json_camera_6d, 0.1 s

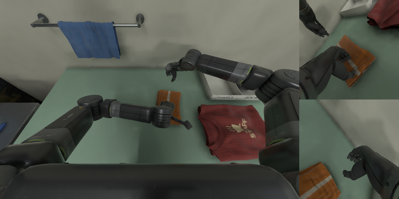R 138 -148 661, 0 54 84, -34 -79 51, 44, tips 15 18 124, 21 76 125, 4 76 126, -13 76 122, -27 78 109. L 104 90 580, 1 53 85, -42 77 -48, 45, tips 15 -17 124, 21 -77 125, 4 -77 125, -13 -78 122, -28 -79 109. Base. Head 0 54. Camera 575, 0 -55 -84
{"right": {"position": [0.138, -0.148, 0.661], "rotation": [-0.942, 0.284, -0.180, -0.336, -0.790, 0.513], "gripper": 0.044, "thumb": [0.015, 0.018, 0.124], "index": [0.021, 0.076, 0.125], "middle": [0.004, 0.076, 0.126], "ring": [-0.013, 0.076, 0.122], "little": [-0.027, 0.078, 0.109]}, "left": {"position": [0.104, 0.090, 0.580], "rotation": [0.907, 0.352, -0.230, -0.421, 0.772, -0.476], "gripper": 0.045, "thumb": [0.015, -0.017, 0.124], "index": [0.021, -0.077, 0.125], "middle": [0.004, -0.077, 0.125], "ring": [-0.013, -0.078, 0.122], "little": [-0.028, -0.079, 0.109]}, "base": [0.000, 0.000, 0.000], "head": [0.000, 0.951]}

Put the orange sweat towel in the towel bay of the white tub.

{"right": {"position": [0.138, -0.148, 0.661], "rotation": [-0.942, 0.284, -0.180, -0.336, -0.790, 0.513], "gripper": 0.044, "thumb": [0.015, 0.018, 0.124], "index": [0.021, 0.076, 0.125], "middle": [0.004, 0.076, 0.126], "ring": [-0.013, 0.076, 0.122], "little": [-0.027, 0.079, 0.109]}, "left": {"position": [0.104, 0.097, 0.591], "rotation": [0.907, 0.352, -0.231, -0.421, 0.773, -0.475], "gripper": 0.045, "thumb": [0.015, -0.017, 0.124], "index": [0.021, -0.076, 0.125], "middle": [0.004, -0.077, 0.125], "ring": [-0.013, -0.077, 0.122], "little": [-0.028, -0.079, 0.109]}, "base": [0.000, 0.000, 0.000], "head": [-0.001, 0.950]}
